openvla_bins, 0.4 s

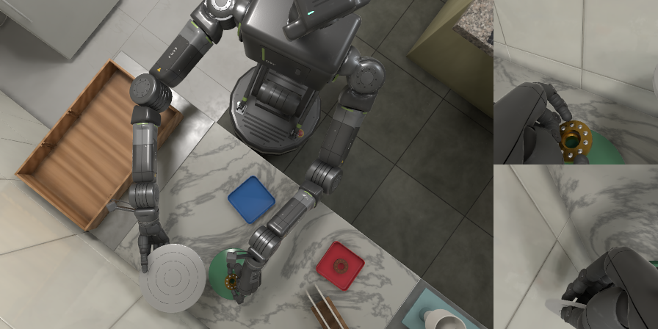R -293 304 914, 1 95 -31, 7 31 95, 0, tips 16 37 124, 23 51 125, 3 53 125, -12 54 121, -27 53 109. L -53 370 984, -58 28 77, -20 -96 20, 27, tips 16 -18 107, 16 -77 108, 6 -45 63, -10 -42 56, -22 -42 51. Base. Camera 1108, -1 -8 -100

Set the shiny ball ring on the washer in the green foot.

128 128 128 128 128 128 0 128 128 128 128 128 128 128 129 129 128 128 128 128 127 127 127 129 131 137 150 126 33 128 128 128 128 128 128 128 128 128 128 128 128 128 128 128 128 128 128
